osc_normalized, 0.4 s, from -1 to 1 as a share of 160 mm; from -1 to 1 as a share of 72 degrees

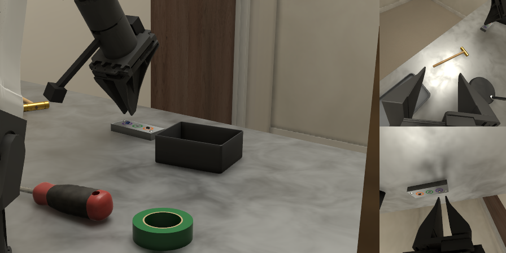R 451 -55 37, 56 9 -82, -15 99 0, 13. L 369 315 118, 58 -50 -65, -72 -68 -12, 75. Camera -179 -813 291, 69 67 -28, 70 -71 2

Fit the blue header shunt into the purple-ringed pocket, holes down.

[0.011, 0.006, 0.020, -0.008, 0.076, -0.004, 0.66, 0.000, 0.000, 0.000, 0.000, 0.000, 0.000, -1.00]
